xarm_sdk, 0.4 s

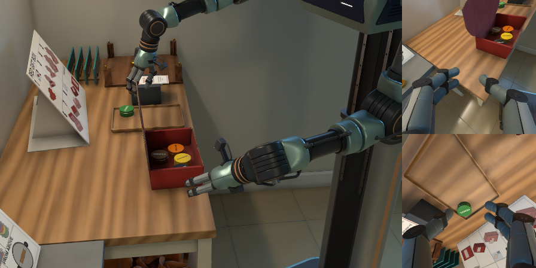R 403 -563 131, 18 -15 -97, 85 51 8, 55, tips 0 -37 145, 12 36 146, -12 36 146. L 486 43 144, 29 -73 -62, -96 -23 -17, 34, tips 0 26 146, 12 -25 147, -12 -25 147. Base. Camera 922 894 834, -40 -77 -50, -89 46 0
right.set_servo_cartesian([403.1, -563.3, 130.6, 175.3, 12.5, 120.0])
right.set_gripper_position(372)
right.move_thumb(0.0, -36.7, 145.2)
right.move_index(11.5, 35.7, 146.2)
right.move_middle(-11.5, 35.5, 146.3)
left.set_servo_cartesian([486.2, 42.9, 144.4, -164.3, -50.0, -88.4])
left.set_gripper_position(231)
left.move_thumb(0.0, 26.3, 145.6)
left.move_index(11.5, -24.7, 147.0)
left.move_middle(-11.5, -25.4, 146.6)
base.move(0.0, 0.0, 0.0)

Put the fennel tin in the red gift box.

right.set_servo_cartesian([433.0, -633.0, 110.0, 173.0, 10.3, 98.7])
right.set_gripper_position(374)
right.move_thumb(0.0, -36.5, 145.3)
right.move_index(11.5, 35.3, 146.0)
right.move_middle(-11.5, 35.2, 146.3)
left.set_servo_cartesian([486.3, 42.8, 144.3, -164.3, -50.1, -88.4])
left.set_gripper_position(233)
left.move_thumb(0.0, 26.4, 145.8)
left.move_index(11.5, -24.8, 146.9)
left.move_middle(-11.5, -26.2, 146.8)
base.move(-0.1, 0.0, 0.0)
